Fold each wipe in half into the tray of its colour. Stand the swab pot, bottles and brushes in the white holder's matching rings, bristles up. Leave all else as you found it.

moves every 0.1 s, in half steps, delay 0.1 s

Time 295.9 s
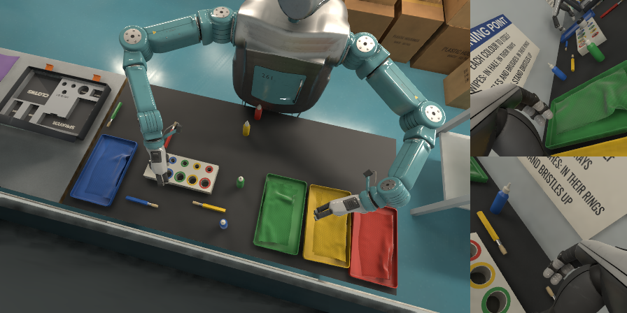C567 R448715321499600500503500400053t515513624i521581626m504582625e426652413 L590711287484598490595518523064t515493624i521414625m504414625e660665354

R575492430499508498500t500506499i500495499m500497499
R575492430499506498500t500499500i500499500m500499500e544496422
R575492430500506500500e550494422
R575492430500506500500e557496424
R575494432500506500500i500501500e563500428
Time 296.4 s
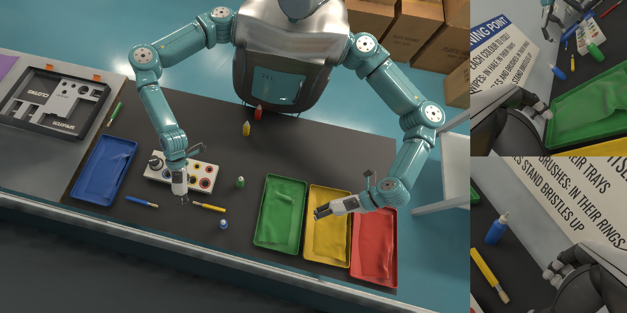C567 R466713304500600500497500400049t515515624i521579625m504580625e436652396 L590711287484598490595518523064t515493624i521414625m504414625e660665354

R575494432498506501500e570502430
R576500434498506501500e576506434
R577512438e580512439
R577524444500502500500
R570536453
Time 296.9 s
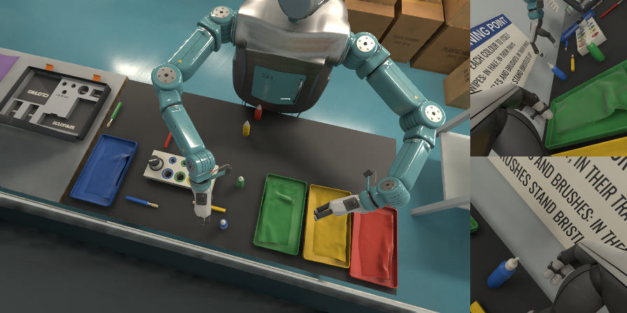C567 R487714287500600501493501400050t515515624i521579625m504580625e455653378 L590711286484598490595518523064t515493624i521414625m504414625e660665354

R559542464
R542550474
R526552484
R512550493
R504544499t500503500i500497500m500497500
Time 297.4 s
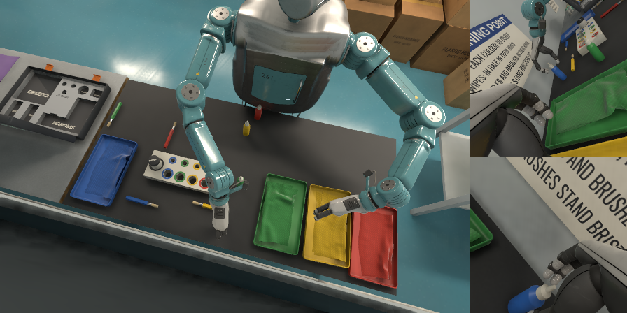C567 R499727280500600501492501400050t515515624i521579625m504580625e474663370 L590711286484598490595518523064t515493624i521414625m504414625e660665354

R500534500t500505500i500495500m500495500
R500524500i500495500m500495500
Rt500504500i500495500m500495500
R499504498t500504500i500495500m500495500
Rt500504500i500495500m500495500
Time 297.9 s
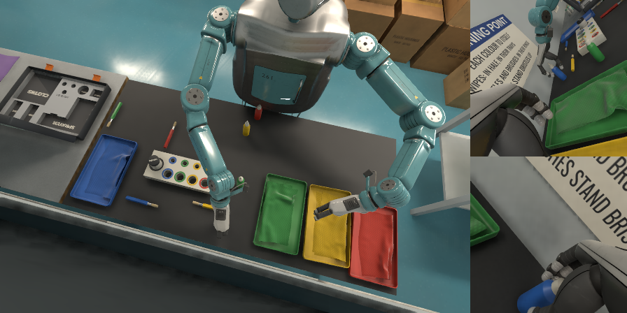C567 R499732280500600500493500400038t515520624i521573625m504573625e475666370 L590711286483598490595519523064t515493624i521414625m504414625e660665354

R500500500t500504500i500495500m500495500
Rt500504500i500495500m500495500
Rt500504500i500495500m500495500
Rt499505500i500495500m500495500
Rt499502500i500499500m500495500
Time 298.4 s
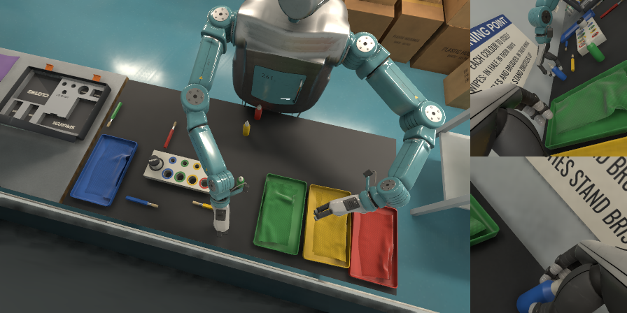C567 R499732280500600500493500400025t515525625i521566626m504565626e476666370 L590711286483598490595519523064t515493624i521414625m504414625e660665354

Rt500503499i500497499m500499499
Rt501510497i500494498m500498498
Rt501515496i500491497m500496498
hold
Ri499491498
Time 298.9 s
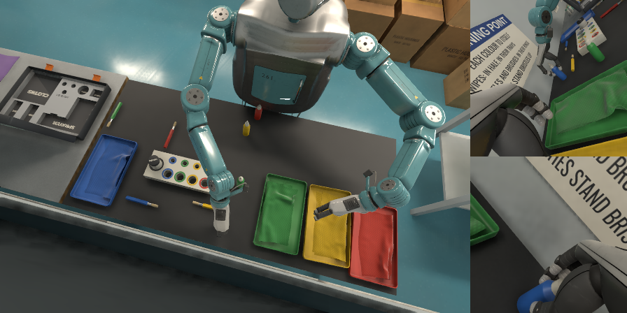C567 R499733280500600500493500400023t515527624i521564625m504565625e476666370 L590711286483598490595519523064t515493624i521414625m504414625e660665354

R500494500t501514497
R500482500m500495498
R498466501i500490497
R495452504t502515496e477466502
R483448517500502500500e457460509
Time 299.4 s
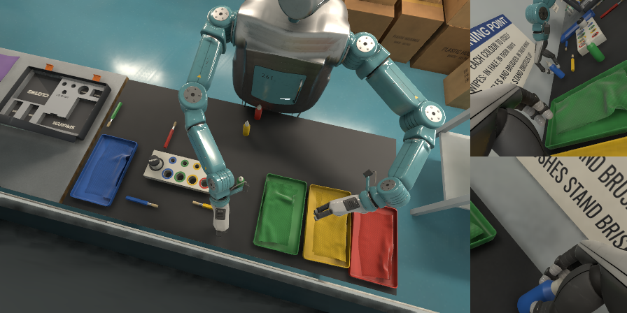C567 R499728280500600500493500400022t515527624i521564626m504564625e474664370 L590711286483598490595519523064t515493624i521414625m504414625e660665354

R464454535e432464523
R446468550500502500500e418472537
R438484557500502500500e417478545
R437492559502502499500
R437496559502502499500
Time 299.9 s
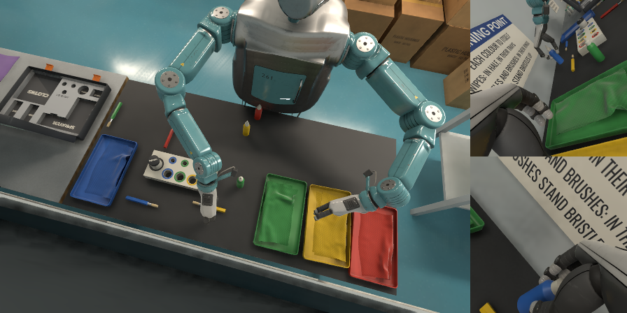C567 R485719292499600500490500400022t516527624i522564625m504564625e453655379 L590711287483598490595519523064t515493624i521414625m504414625e660665354

R435494560
R435494560502504499500
R435494560e445488559
R437494559500502500500e448488562
R437496559500502500500e451492565
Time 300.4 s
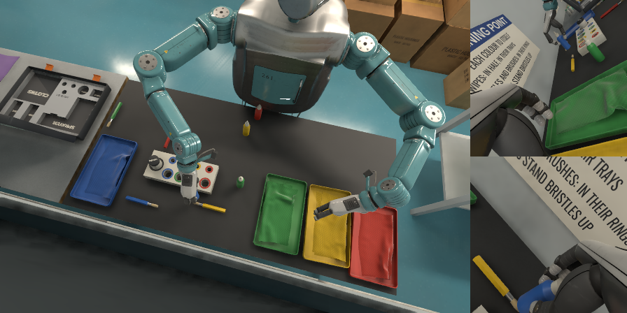C567 R470718306500600500488500401022t516527624i522564625m504564625e439653392 L590711286483598490595519523064t515493624i521414625m504414625e660665354

R435496560e454496568
R434494558502502499500e461494568
R434496558502504499500e465496568
R439500554e471498566
R442506547e477500559
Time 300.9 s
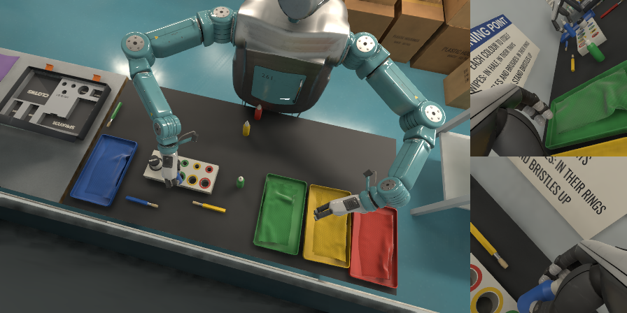C567 R452717322500600500486500401022t516527624i522564625m504564625e428652410 L590711287483598490595519523064t515493624i521414625m504414625e660665354

R449508536
R458514526
R468516518
R477514513
R486510507
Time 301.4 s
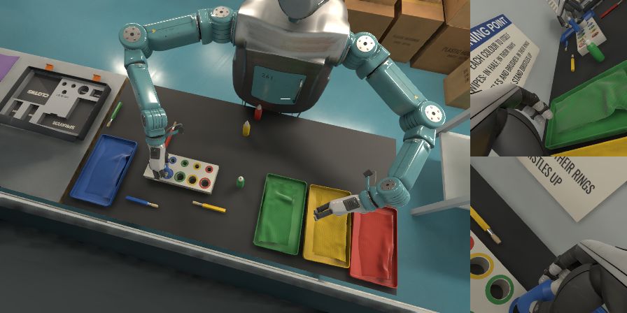C567 R441720330500600500486500401022t516527624i522564625m504564625e424653421 L590711286483598490595519523064t515493624i521414625m504414625e660665354

R493504505
hold
hold
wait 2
R500504500
R500510500
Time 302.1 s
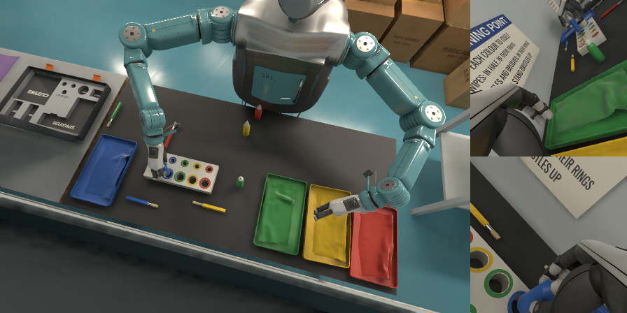C567 R440720330500600500486500401022t516527624i522564625m504564625e423653422 L590711286483598490595519523064t515493624i521414625m504414625e660665354

R500516500
R500520500
R501524502
R501524502
R500522500
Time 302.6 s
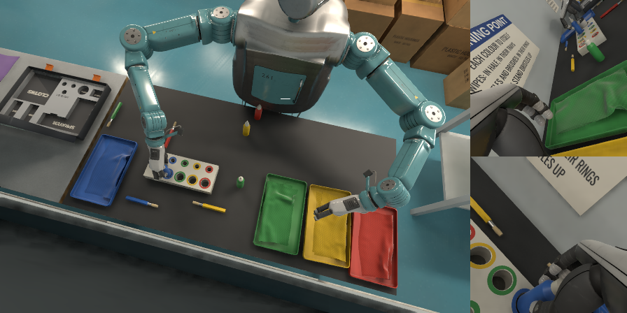C567 R440725331500600500486500401022t516527624i522564625m504564625e424655421 L590711286484598490595519523064t515493624i521414625m504414625e660665354

R500522500
R500518500
R500516500
R500512500
R500508500
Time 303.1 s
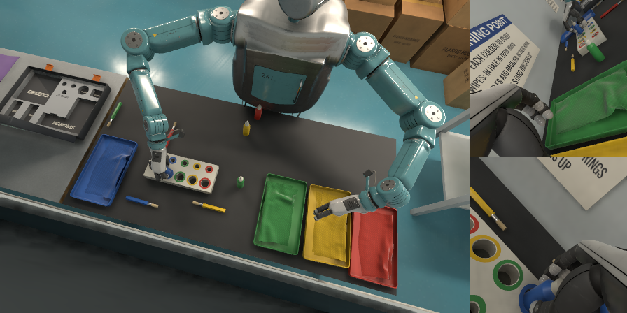C567 R440730331500600500486500401022t516527624i522564625m504564625e424657420 L590711286484598490595519523064t515493624i521414625m504414625e660665354

R500504500
hold
hold
Rt500508498i499495498m501497499
Rt500499500i500499500m500499500
Ri500501500m500501500
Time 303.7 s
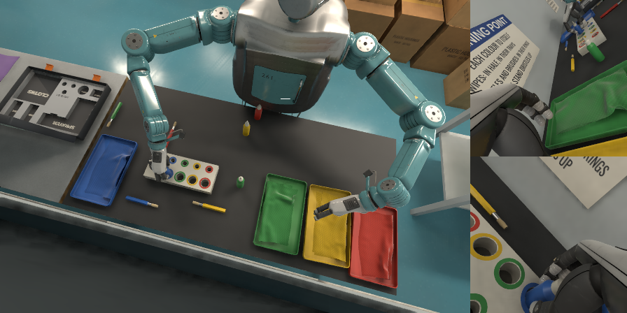C567 R440731331500600500486500401023t516526624i521564625m504564625e424657420 L590711286483598490595519523064t515493624i521414625m504414625e660665354

Rt500499500i500502500m500502500
Rt500499500i500502500m500503500
Rt500498500i500503500m500503500
Rt500492500i500509500m500509500
Rt500492500i500510500m500510500
hold
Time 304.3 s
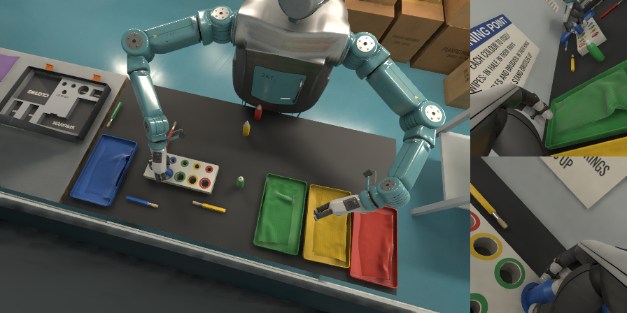C567 R440731331500600500486500401036t515520624i521572626m504572625e424657420 L590711286483598490595519523064t515493624i521414625m504414625e660665354

hold
hold
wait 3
R500492500
R500480500
R500462500
